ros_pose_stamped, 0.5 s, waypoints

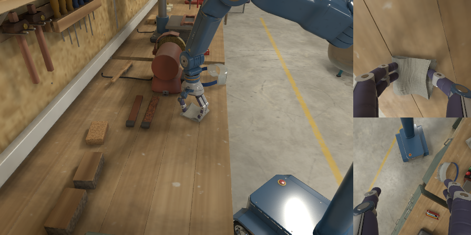R 620 -94 1230, -25 0 -97, 23 97 -6, 126, tips 0 -75 146, 12 74 147, -12 74 147. L 471 431 872, -6 -3 -100, 94 34 -6, 60, tips 0 41 145, 12 -37 147, -12 -36 146. Camera -186 1029 1491, 64 -49 -59, -61 -79 0
right_pose: {position: {x: 0.6204, y: -0.0938, z: 1.2297}, orientation: {x: -0.119, y: -0.985, z: 0.016, w: 0.127}}
right_gripper: {position: 0.1261}
right_thumb: {thumb_x: 0.0000, thumb_y: -0.0750, thumb_z: 0.1455}
right_index: {index_x: 0.0115, index_y: 0.0738, index_z: 0.1467}
right_middle: {middle_x: -0.0115, middle_y: 0.0738, middle_z: 0.1467}
left_pose: {position: {x: 0.4711, y: 0.4312, z: 0.8716}, orientation: {x: -0.574, y: -0.818, z: 0.028, w: 0.016}}
left_gripper: {position: 0.0599}
left_thumb: {thumb_x: 0.0000, thumb_y: 0.0406, thumb_z: 0.1453}
left_index: {index_x: 0.0115, index_y: -0.0368, index_z: 0.1466}
left_middle: {middle_x: -0.0115, middle_y: -0.0359, middle_z: 0.1465}

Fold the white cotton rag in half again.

right_pose: {position: {x: 0.6211, y: -0.0932, z: 1.2297}, orientation: {x: -0.119, y: -0.985, z: 0.017, w: 0.127}}
right_thumb: {thumb_x: 0.0000, thumb_y: -0.0749, thumb_z: 0.1456}
right_index: {index_x: 0.0115, index_y: 0.0736, index_z: 0.1468}
right_middle: {middle_x: -0.0115, middle_y: 0.0736, middle_z: 0.1468}
left_pose: {position: {x: 0.4702, y: 0.4321, z: 0.8683}, orientation: {x: -0.574, y: -0.819, z: 0.018, w: 0.011}}
left_gripper: {position: 0.0240}
left_thumb: {thumb_x: 0.0000, thumb_y: 0.0273, thumb_z: 0.1449}
left_index: {index_x: 0.0115, index_y: -0.0242, index_z: 0.1449}
left_middle: {middle_x: -0.0115, middle_y: -0.0237, middle_z: 0.1461}
